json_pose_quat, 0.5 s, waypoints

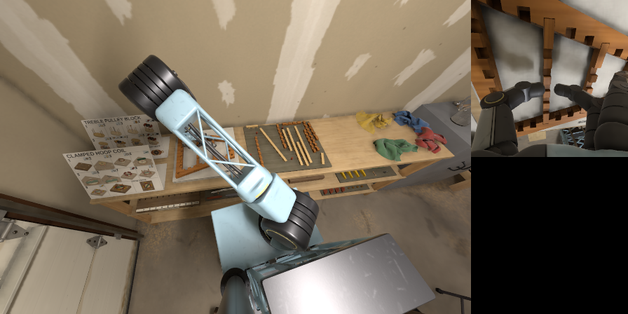R 686 259 74, -3 -16 -99, -14 -98 16, 15, tips 0 -20 158, 30 120 161, 0 18 160, -30 123 159. Base. Head -16 57. Camera 7 185 929, 52 -15 -84, -27 -96 0
{"arm": {"position": [0.686, 0.259, 0.074], "rotation": [0.079, 0.994, -0.073, -0.007], "gripper": 0.015, "thumb": [0.000, -0.020, 0.158], "index": [0.030, 0.120, 0.161], "middle": [0.000, 0.018, 0.160], "ring": [-0.030, 0.123, 0.159]}, "base": [0.000, 0.000, 0.000], "head": [-0.278, 1.001]}

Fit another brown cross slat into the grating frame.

{"arm": {"position": [0.660, 0.160, 0.109], "rotation": [0.073, 0.995, -0.073, -0.007], "index": [0.030, 0.125, 0.157], "middle": [0.000, 0.018, 0.161], "ring": [-0.030, 0.125, 0.156]}}
